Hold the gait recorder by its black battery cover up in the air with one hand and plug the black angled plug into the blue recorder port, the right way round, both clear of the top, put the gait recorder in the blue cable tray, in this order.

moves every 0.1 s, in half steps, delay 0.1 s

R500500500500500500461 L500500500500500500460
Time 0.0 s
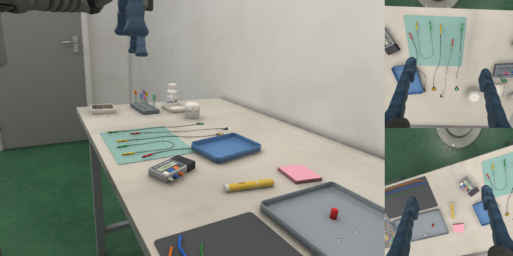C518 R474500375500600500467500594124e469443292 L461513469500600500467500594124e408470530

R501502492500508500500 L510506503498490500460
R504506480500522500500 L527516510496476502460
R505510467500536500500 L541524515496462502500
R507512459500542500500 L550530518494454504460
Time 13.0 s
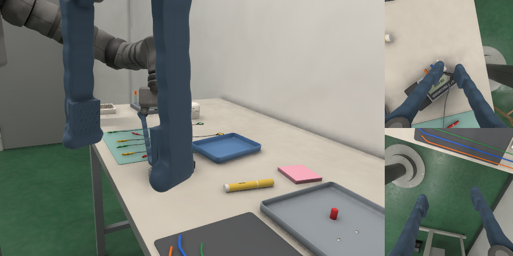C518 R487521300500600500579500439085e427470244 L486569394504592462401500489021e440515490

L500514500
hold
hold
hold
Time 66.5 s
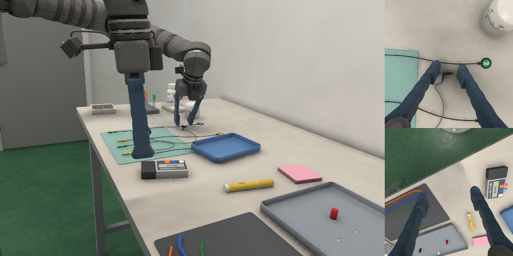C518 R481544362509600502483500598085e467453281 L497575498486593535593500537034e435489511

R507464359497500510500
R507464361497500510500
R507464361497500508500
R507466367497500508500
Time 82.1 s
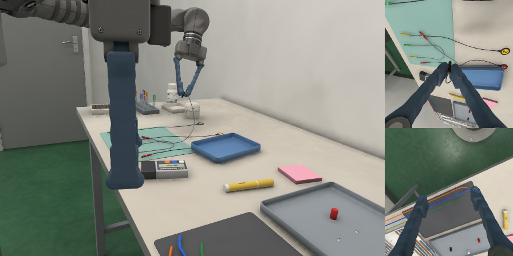C518 R483533322501600500482500598085e439457252 L497544476489591459595521521004e422486522

R491520615501500492500 L494464446454474506500
R490522629503500490500 L492468448454474504500
R491526633503500490500 L494470446454474504500
R491530635503500490500 L494472448454472504500
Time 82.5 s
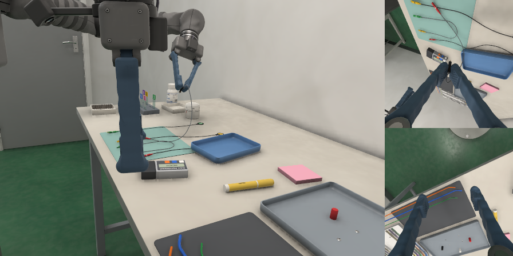C518 R482535337504600500483501598085e450454261 L495537465493576435590532529004e418492524

R491534635503500490500 L494474452454472504500
R491538633503498492500 L497478462454472502500
R490544631503498492500e580510622 L498482474454474498500
R490550631504500494500e572518627 L501488486454474496500
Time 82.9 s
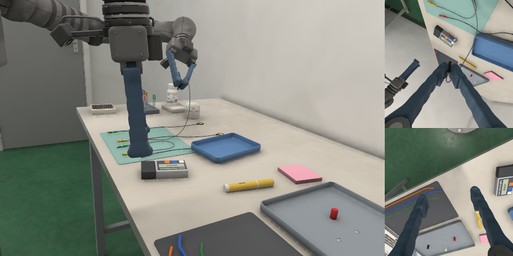C518 R481540355509600500483501599085e465453278 L494533458502560420585541532004e410499526

R492556627504500494500 L504492496455472494500
R490560625504500494500 L504494498455472492500
R492562623504500494500 L504494500455472492500
R492564623503500492500 L504494502457474491500
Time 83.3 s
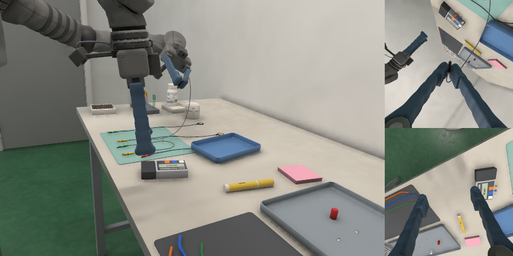C518 R480549378513599501483501598085e476456299 L495531456517536408581548533004e401507528

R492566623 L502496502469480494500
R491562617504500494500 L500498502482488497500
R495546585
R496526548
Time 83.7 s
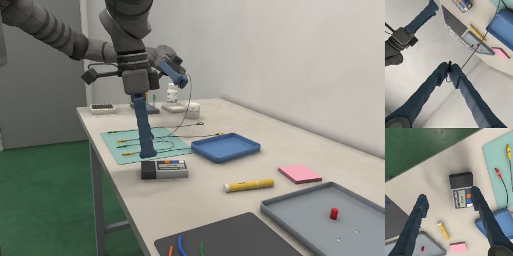C518 R479559398516599502483501599085e482463320 L495531456529517406579551534004e394513527

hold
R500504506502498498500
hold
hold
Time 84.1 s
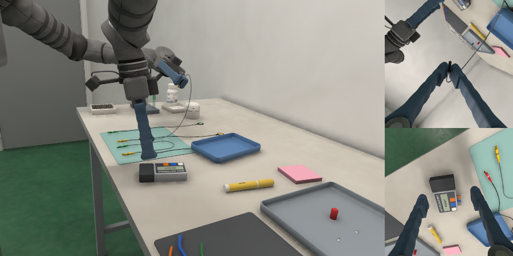C518 R478562404517598503483500599085e482466326 L495531456529516406579551534004e393513527

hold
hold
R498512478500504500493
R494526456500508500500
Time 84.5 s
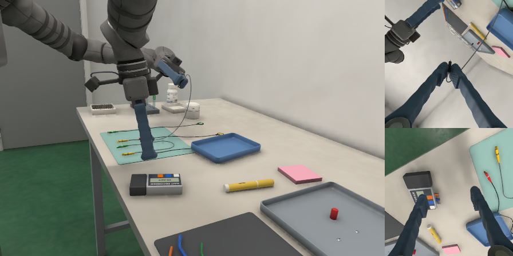C518 R478563404518598503482500598085e482466326 L495531456529516406579552534004e393513527

R493538438500510500500
R491542437502510500500
R494542448500508500500
R495542464500506500500
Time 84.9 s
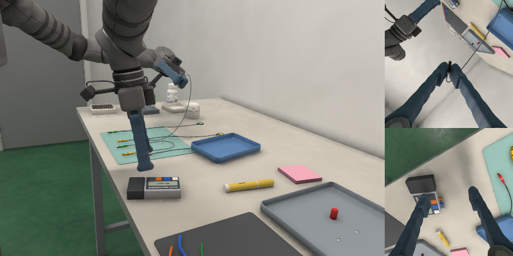C518 R477567396518598503487500599078e482469320 L495531456529516406579552534004e393513527

R496540480
R497538490
R500532496
R500536496
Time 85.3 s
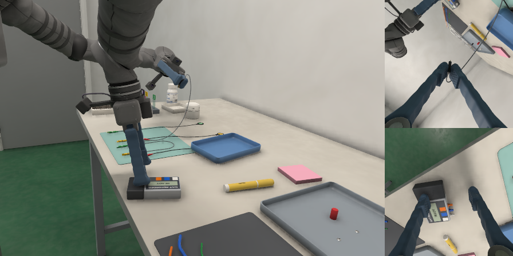C518 R477572392518598502489500599078e482472317 L495531456529516406579551534004e393513527

R500540496
R500542496506500502460
R500542496508500501460
R500542496510500503460
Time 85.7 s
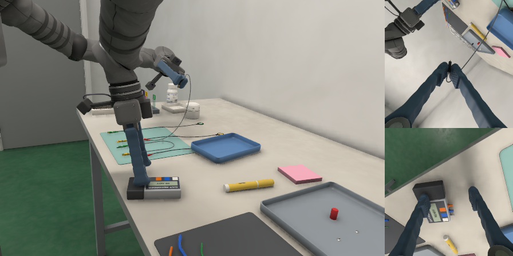C518 R477573392519598498489504599078e482471320 L495530456529516406579551534004e393513527

R498540498510500503460
R498540506514500503460
R498542504512500501461 L502502502
hold
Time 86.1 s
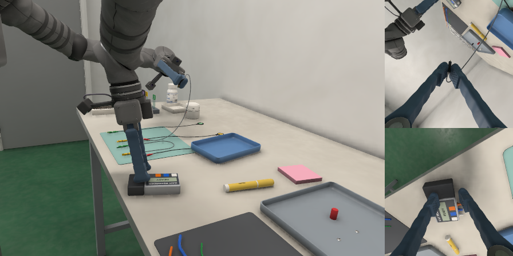C518 R477573391518598497489505599034e482471320 L495530456529516406579551534004e393513527

R498542504
hold
R504498502500500500500 L502500500
hold
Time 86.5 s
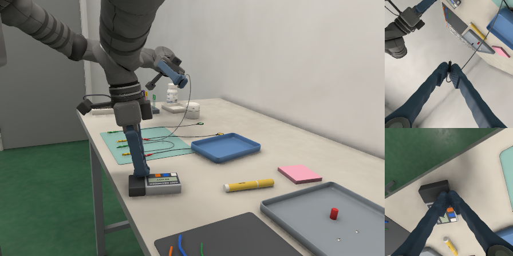C518 R476573392517599500489502599000e482472319 L495530456530516406579551534004e393513527

hold
hold
hold
hold
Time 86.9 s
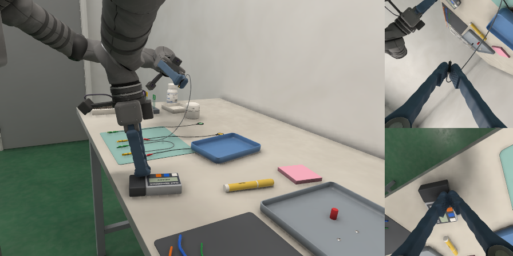C518 R477573392517598498489504599000e482471320 L495531456529516406579551534004e393513527

R500488500
R500476500500500500540
R500462500500500500540
R498458500500500500540
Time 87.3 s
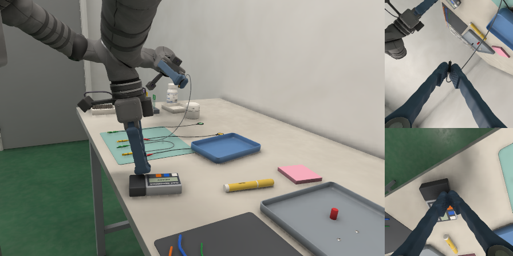C518 R477571392517598498489504599000e482470320 L495531456529516406579552534004e393513527

R497468492502498500540
R495482484502496500540
R494492476504494500540
R494498472504494500540
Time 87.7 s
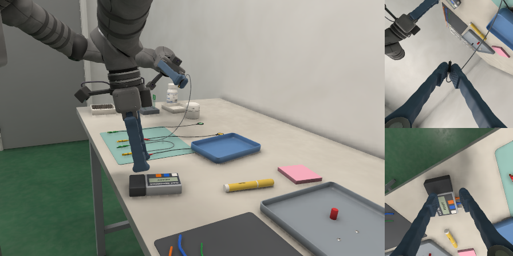C518 R476566390518598499488503599047e482466318 L495531456529516406579552534004e393513527

R494500472504492500528
R494500474504494500500
R497500482
hold
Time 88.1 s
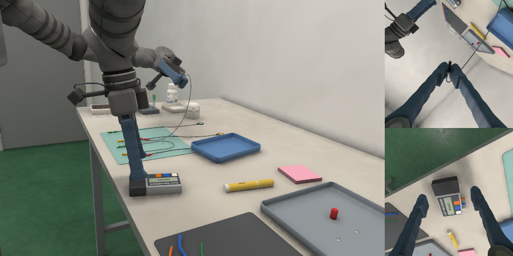C518 R475566387518598502484501599085e481466312 L495531456529516406579552534004e393513527

R498500496500498500500
hold
hold
hold
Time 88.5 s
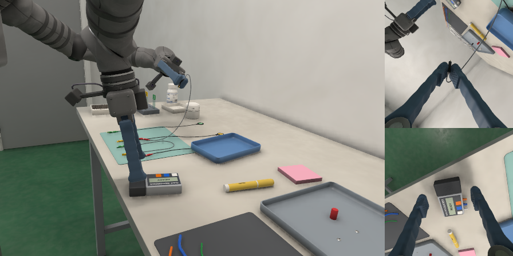C518 R475566385518598503483500599085e480466310 L495531456529516406579552534004e393513527

R502522498500498502500
R504542498
R504554498500498502500
R502552498
R500540500
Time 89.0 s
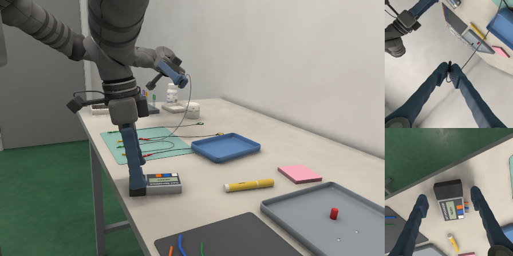C518 R475571385517599503482500598085e481469310 L495531456529516406579552534004e393513527

R498528500
R500520500
R500516500
hold
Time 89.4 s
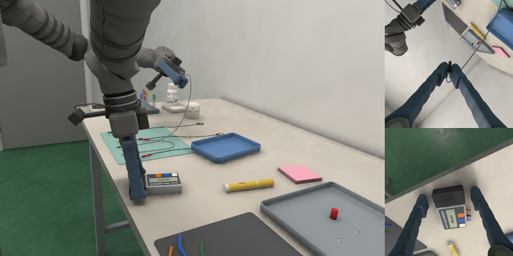C518 R475576385517599503482500598085e481473311 L495531456529516406579551534004e393513527

R500506500
hold
R500502500500500500460
R500502500500500500490
R500502500500500500490
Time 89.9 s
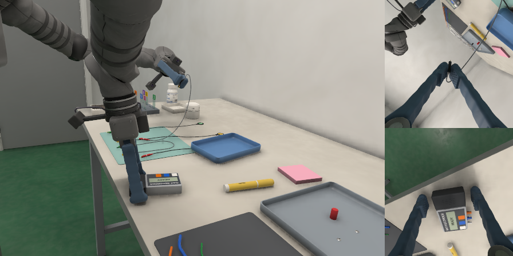C518 R475578385517599503482500598085e481474311 L495531456529516406579552534004e393513527

R500502500500500500460
R500502500500500500460
R500502500500500500490
R500502500500500500490
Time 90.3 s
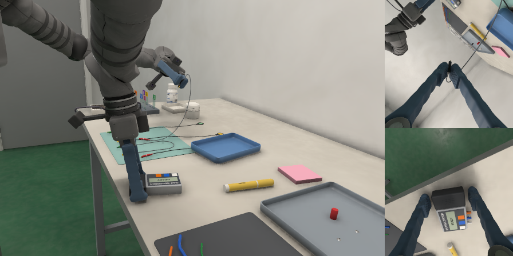C518 R475578385517599503482500598075e481474311 L495531456529516406579552534004e393513527

R500502500500500500490
R500502500500500500460
R500502498500500500460
R500502498500500500490
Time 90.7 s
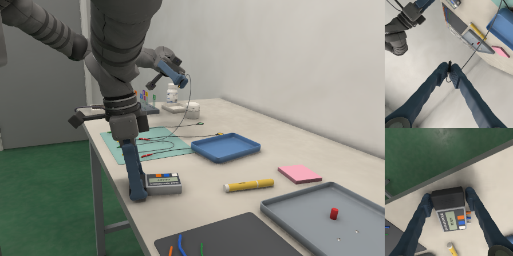C518 R475577385517599503482500598065e481474311 L495531456529516406579552534004e393513527

R500502500500500500460
R500502500500500500490
R500502500500500500490
R500502500500500500490
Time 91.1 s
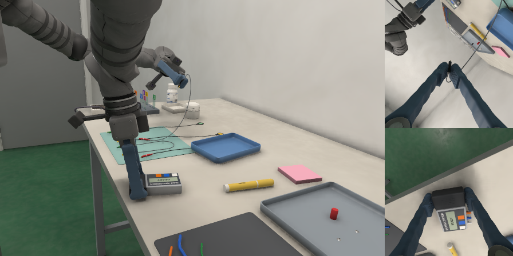C518 R475577385517599503482500598059e481474311 L495531456529516406579552534004e393513527

hold
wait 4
R500476500
R500448500502500502500
R502424502
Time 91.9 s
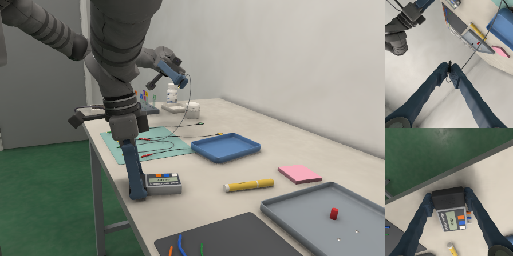C518 R475577385516599503482500598059e481473311 L495531456529516406579552534004e393513527

R502414502504500504500
R503420508509502509500
R505430512513502517500
R505444518520504524500
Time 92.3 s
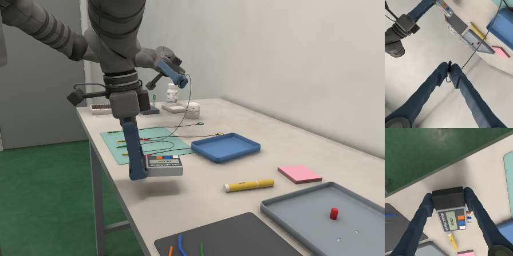C518 R476565385515599506482497598059e480466307 L495531456529516406579552534004e393513527

R506456520526506530500
R506462522531506534500
R508464521535506533500 L500500496
R510466525535508533500 L503502484
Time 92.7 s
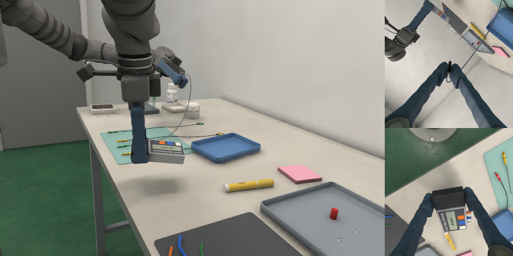C518 R476558388502599515485485598059e477466298 L495531456529516406579552534004e393513527

R508468527535508535500 L504506470
R509468531535508535500 L507508457498502500500
R509468535537508535500 L506508453
R510466551537508533500 L506506451498502500500
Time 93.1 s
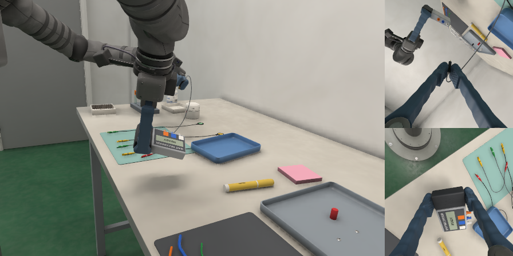C518 R477552393483592536495463593059e474473289 L495531452529516406579552533004e394514527

R509464567539508531500 L506506451498502500500
R509464582539506531500 L506508451
R507466588539506531500 L506508451
R507468590539508531500 L506508451498502500500
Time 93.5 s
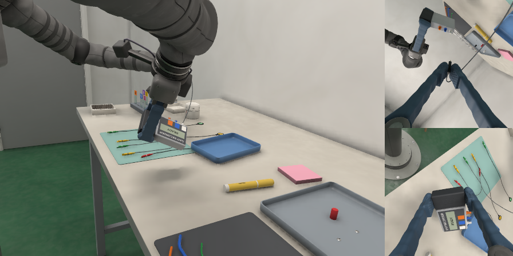C518 R479546402469578554507446584059e473482289 L496532445528515405579552532004e397517524

R507470588536508529500 L508508451
R505478564528506522500 L508508451
L506508453500502500500
L503504466
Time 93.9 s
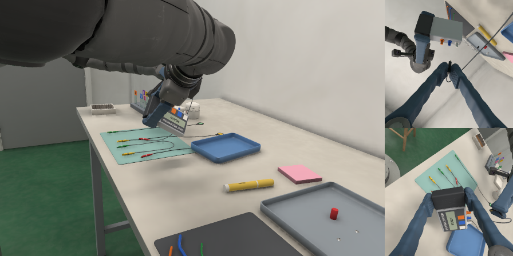C518 R480542414460563567518434573059e474492294 L497534438527514405580552530004e400519522

hold
hold
hold
L500500498
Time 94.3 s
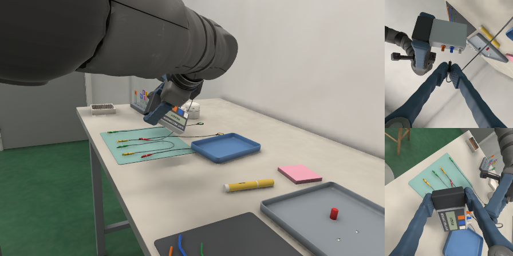C518 R480541417459558571522431569059e474494295 L498534433526514405580552530004e401520520

R500500500
hold
L500504496
L499508492
L497512490
L497512488498500498500
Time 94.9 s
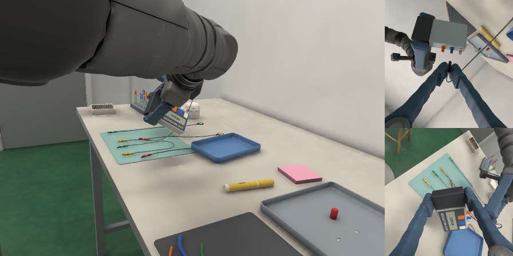C518 R480541417459558571522431569059e474494295 L498535432526514405580552530004e402521520

L497512488
L497510488
L497508492
hold
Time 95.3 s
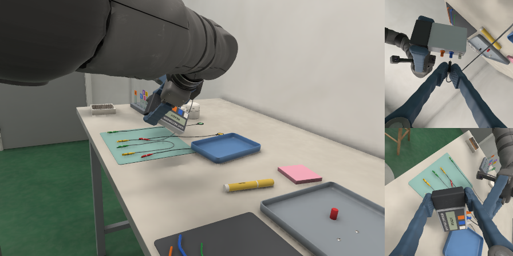C518 R480541417459558570522431569059e474494295 L498537430526513404580552529004e401522519

hold
hold
hold
L500502498498500502500
L502504498498502504500
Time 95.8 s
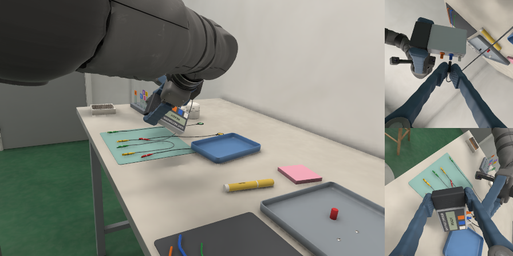C518 R480541417459558570522431569059e474494295 L497537430526513404580552529004e401523519

L500504496
L500504496498502502500
L500504496
L500506496
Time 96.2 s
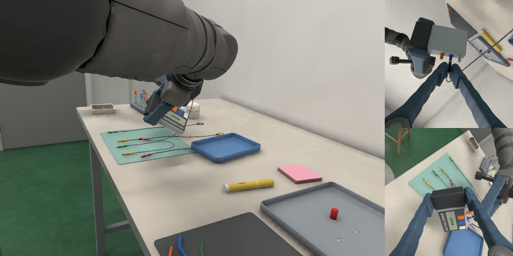C518 R480541417459558570522431569059e474494295 L497538429525513404580554528004e402523519

L500504496
L498504496
L498504496
hold
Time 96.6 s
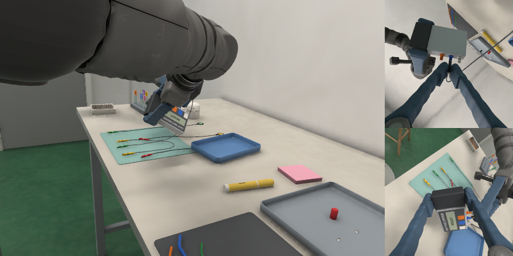C518 R480541417459558570522431569059e474494295 L497538429525512404580554528004e402523518

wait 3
L500504496
L500504494
L497506492
L497506492
L497508492
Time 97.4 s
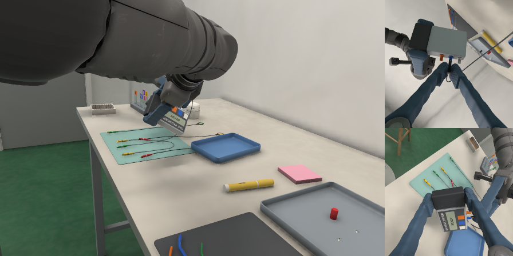C518 R480541417459558570522432570059e474494295 L497539428525512404580554528004e402524518

L497508490
hold
hold
hold
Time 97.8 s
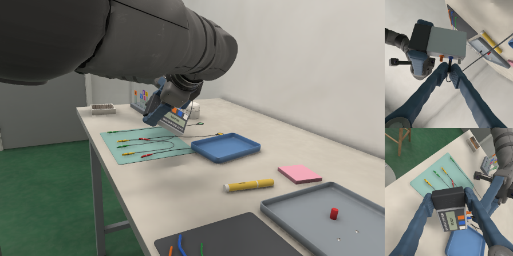C518 R480542417458558570523432570059e474494295 L497539428525512404580554528004e402524518

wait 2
L498506494
L497506492
L497508490
L497510488
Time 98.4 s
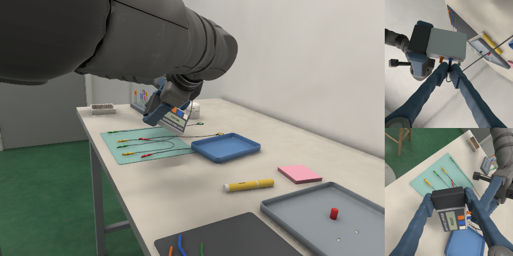C518 R480542417458558570523432570059e474494295 L497540427525512404580554528004e402524518

hold
hold
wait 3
L498502496
L498500498
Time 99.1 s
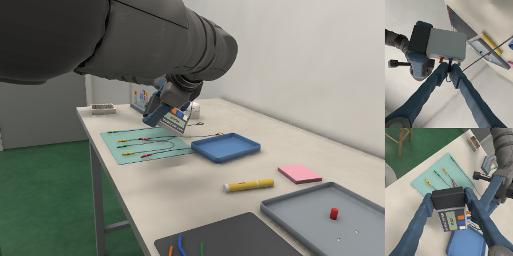C518 R480542417458558570523433570059e474494295 L497540427525512404580554528004e402525517

L500496500
L500496502
L500494504
L500494506
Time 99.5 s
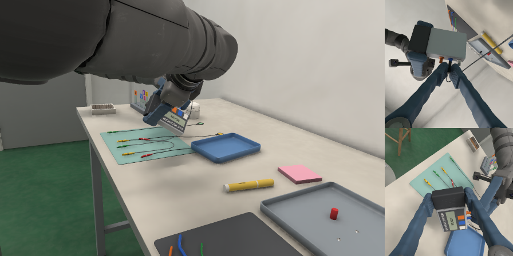C518 R480541417458558570522432570059e474494295 L497539427525512404580554528004e402524518

hold
hold
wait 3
L500498500500500500510
R500500500500502500500 L500498500500500500506
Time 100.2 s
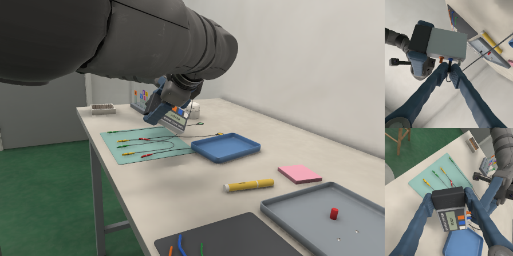C518 R480541417458558570521431569059e474494295 L497539428525512404580554528004e402524518

hold
hold
L500500502
hold
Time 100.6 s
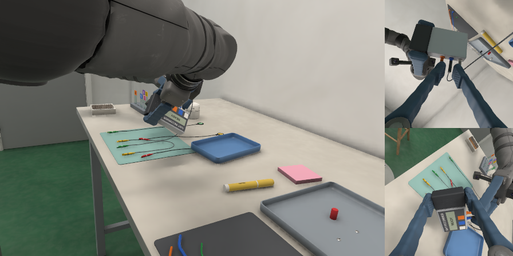C518 R480541417459558571522431569059e474494295 L497539428525512404580554528012e402524518

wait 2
L502498502
L503492508
L503486516500500500528
L504480526
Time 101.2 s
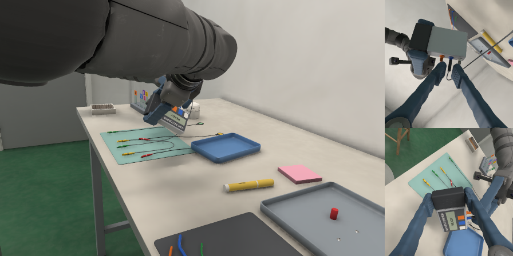C518 R480541417459558571522431569059e474494295 L497538428525512404580554528012e402523518

L503476538
L500472550
L493470569500500500535
L483468590
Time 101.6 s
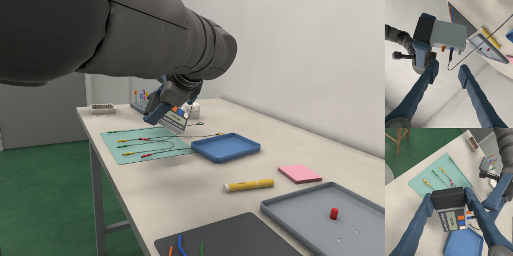C518 R480541417459558571522431569059e474494295 L497534435525512404579554528045e401521520

R510502505494496495500 L473468611
R527510514485490483500 L464468623
R544514525476484474500 L460470632
R557518530469480468500 L459470634
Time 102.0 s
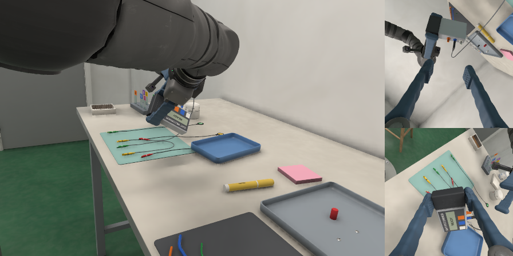C518 R481542418459560568519432571059e475493297 L494530450525513404579554528060e395515526

R561518531467480465500 L457472636
R563518531467480463500 L457472636
R563520531467480463500 L455470634
R563520531467480463500 L457470634
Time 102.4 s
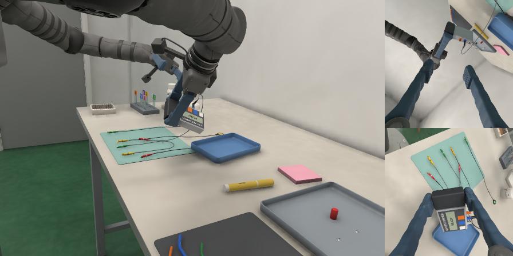C518 R491545424466579550497445584059e481483312 L487525474525513404579554528060e388507531

R563522533467480463500 L457470634
R567526535469480460500 L457472636
R571530536471480460500 L457472636
R575536538475478458500 L455472634
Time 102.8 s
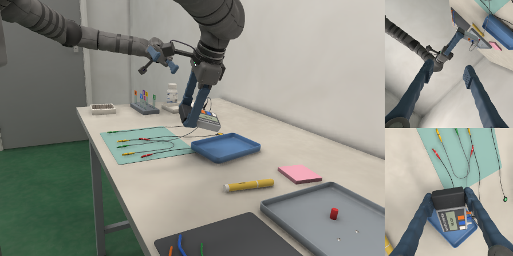C518 R501549429478592532478463590059e483474330 L480520496525513404579554528060e384501534

R577538540476478456500 L463476611
R578542542478478456500 L476484572
R578542542478480456500
R578544542478480456500
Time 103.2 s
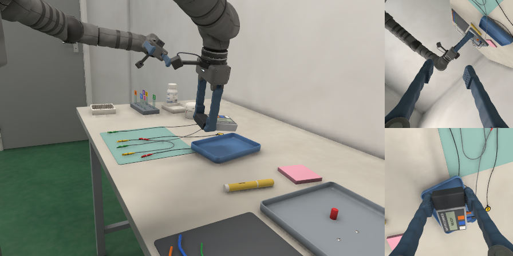C518 R514555435497598518461483590059e480472348 L474517512526512404579554528060e385497535

R565536535483482461500
R542524525
R523510512495494486500
hold
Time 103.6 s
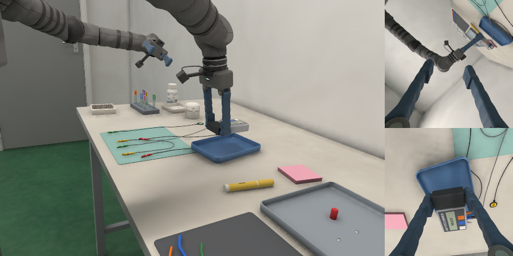C518 R522561440513599509451498587059e476474363 L474517513525512404579554528060e386497535

hold
hold
hold
R500520500
R498538500
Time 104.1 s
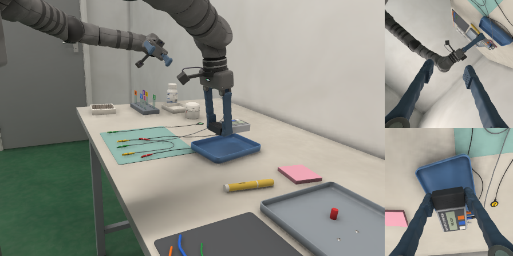C518 R524561440515599508451500587059e475474364 L474517513525512404579554528060e386497535

R498548500
R498548500500498498500
R500542500
R500538500
